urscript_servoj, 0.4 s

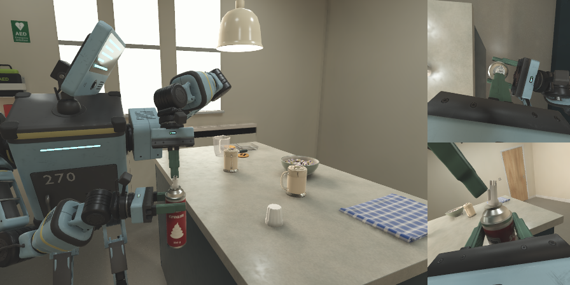R joints 58 -13 -48 91 -128 37 -24, 452 277 142, 23 97 0, 97 -23 -5, 54. L joints 3 128 39 125 -68 65 44, 439 268 215, 33 -7 -94, -20 -98 0, 0. Torso joints 429. Camera 1085 115 436, -91 37 -20, 38 92 -1
servoj([1.0153, -0.2353, -0.8373, 1.5968, -2.2338, 0.6455, -0.4116]) # right
rq_move(130) # right
servoj([0.0530, 2.2321, 0.6738, 2.1753, -1.1911, 1.1324, 0.7636]) # left
rq_move(255) # left
set_torso([0.429])

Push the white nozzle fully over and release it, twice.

servoj([1.0208, -0.2360, -0.8571, 1.6125, -2.2380, 0.6414, -0.4366]) # right
rq_move(153) # right
servoj([0.0836, 2.2012, 0.6579, 2.2141, -1.2157, 1.1292, 0.7813]) # left
